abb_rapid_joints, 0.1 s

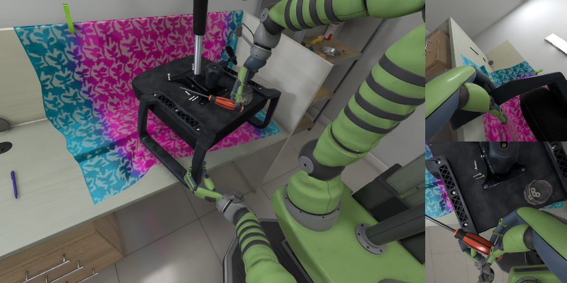R joints 97 -28 5 127 22 69 27, 180 -510 386, 57 55 -60, -28 -56 -78, 25, tips 15 23 147, 23 62 144, 6 63 144. L joints -32 93 29 98 -21 -67 50, 312 -484 138, -26 -97 0, -97 26 1, 23, tips 16 -23 148, 22 -62 141, 6 -59 141. Torso joints 470. Camera 537 -124 785, -39 -52 -76, -87 49 11
T_ROB_R: MoveAbsJ [96.8,-28.0,5.4,127.2,21.5,68.7,26.8], vmax, fine, tool0;
T_ROB_R: g_MoveTo 24.9;
T_ROB_R: Set_thumb [14.9,22.9,147.2];
T_ROB_R: Set_index [23.4,62.3,144.2];
T_ROB_R: Set_middle [6.1,63.4,143.9];
T_ROB_L: MoveAbsJ [-32.0,92.6,29.3,98.0,-21.2,-66.7,49.6], vmax, fine, tool0;
T_ROB_L: g_MoveTo 22.8;
T_ROB_L: Set_thumb [16.4,-22.6,148.5];
T_ROB_L: Set_index [22.3,-61.9,140.9];
T_ROB_L: Set_middle [6.1,-58.9,140.6];
Set_torso [470.4];

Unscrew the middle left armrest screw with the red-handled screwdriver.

T_ROB_R: MoveAbsJ [96.8,-28.1,5.4,127.2,21.6,68.7,26.8], vmax, fine, tool0;
T_ROB_R: g_MoveTo 10.0;
T_ROB_R: Set_thumb [18.7,58.9,143.3];
T_ROB_R: Set_index [20.3,40.7,135.7];
T_ROB_R: Set_middle [5.6,51.2,138.9];
T_ROB_L: MoveAbsJ [-32.1,92.5,29.2,97.5,-21.6,-66.2,49.8], vmax, fine, tool0;
T_ROB_L: g_MoveTo 7.4;
T_ROB_L: Set_thumb [18.8,-48.0,146.1];
T_ROB_L: Set_index [19.6,-41.2,133.4];
T_ROB_L: Set_middle [6.0,-56.9,139.2];
